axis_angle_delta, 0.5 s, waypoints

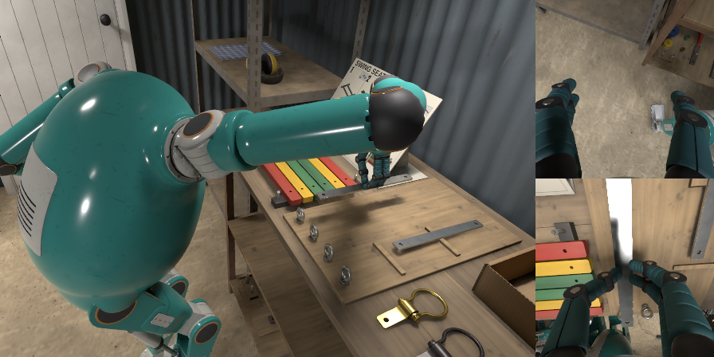R 461 -351 929, -2 -1 -100, -33 -94 2, 8, tips 0 -12 144, 12 13 146, -12 13 146. L 163 372 583, 51 0 -86, 0 -100 0, 126, tips 0 75 145, 12 -74 147, -12 -74 147. Base. Camera -251 -755 1441, 56 62 -55, 75 -66 3

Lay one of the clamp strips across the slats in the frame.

right position: -2.6 12.0 -0.3; rotation: 0.54 -0.64 0.54 1.3; gripper: 0.0; thumb: 0.0 1.7 -0.9; index: 0.0 -1.3 -0.6; middle: 0.0 -1.4 -0.6
left position: 0.0 0.0 0.0
